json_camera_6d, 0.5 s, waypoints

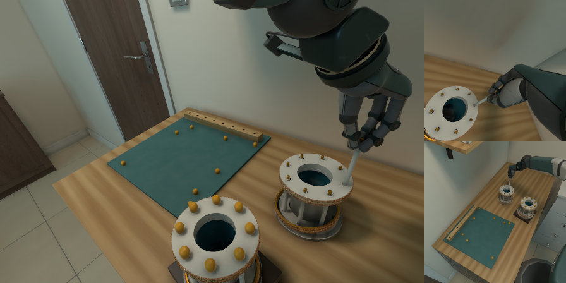R 222 -2 325, 15 79 59, 96 -25 9, 0, tips 15 41 124, 21 59 126, 4 48 125. Base. Camera 425, -13 -81 -57
{"arm": {"position": [0.222, -0.002, 0.325], "rotation": [-0.218, -0.553, 0.804, 0.964, -0.251, 0.089], "gripper": 0.000, "thumb": [0.015, 0.041, 0.124], "index": [0.021, 0.059, 0.126], "middle": [0.004, 0.048, 0.125]}, "base": [0.000, 0.000, 0.000]}

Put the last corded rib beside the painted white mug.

{"arm": {"position": [0.229, 0.051, 0.363], "rotation": [-0.218, -0.553, 0.804, 0.964, -0.252, 0.088], "gripper": 0.000, "thumb": [0.015, 0.042, 0.124], "index": [0.021, 0.057, 0.124], "middle": [0.004, 0.048, 0.125]}, "base": [0.000, 0.000, 0.000]}
